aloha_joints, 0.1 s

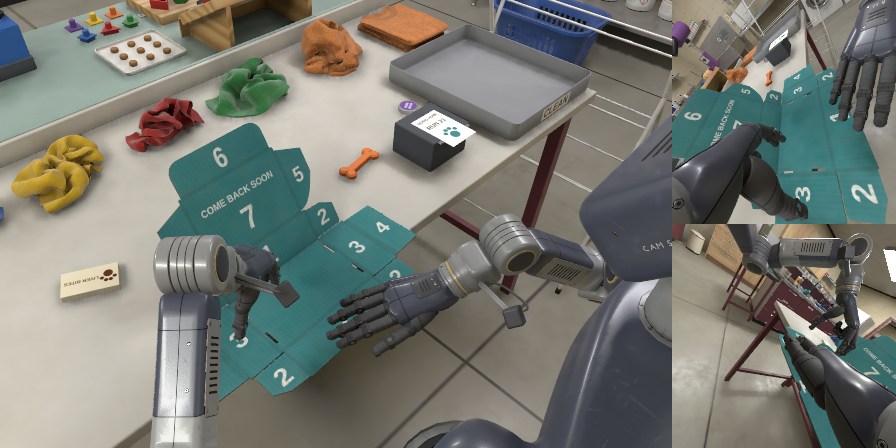R joints 62 40 -90 136 48 -68 1, 332 -12 810, 16 26 -95, 48 83 30, 28, tips 55 104 75, 27 143 97, 4 150 106, -18 145 98, -40 123 85. L joints 41 71 -58 97 80 -86 -19, 497 116 878, 6 2 -100, -44 90 0, 93, tips 15 6 124, 24 -101 126, 6 -102 125, -10 -40 66, -21 -39 59. Torso joints 409. Base. Camera 37 407 1555, 51 -51 -69, -71 -71 0
[0.718, 1.233, -1.007, 1.685, 1.397, -1.502, -0.328, 0.97, 0.015, 0.006, 0.124, 0.024, -0.101, 0.126, 0.006, -0.102, 0.125, -0.010, -0.040, 0.066, -0.021, -0.039, 0.059, 1.082, 0.700, -1.578, 2.369, 0.845, -1.190, 0.024, 0.29, 0.055, 0.104, 0.075, 0.027, 0.143, 0.097, 0.004, 0.150, 0.106, -0.018, 0.145, 0.098, -0.040, 0.123, 0.085, 0.409, 0.000, 0.000, 0.000]

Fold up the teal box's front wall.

[0.579, 1.217, -1.065, 1.581, 1.316, -1.391, -0.379, 0.84, 0.015, 0.000, 0.125, 0.023, -0.097, 0.126, 0.006, -0.097, 0.126, -0.010, -0.040, 0.065, -0.021, -0.039, 0.059, 1.372, 0.675, -1.908, 2.438, 0.727, -1.081, -0.005, 0.28, 0.055, 0.104, 0.075, 0.027, 0.143, 0.097, 0.004, 0.151, 0.104, -0.017, 0.144, 0.098, -0.040, 0.123, 0.086, 0.409, 0.000, 0.000, 0.000]
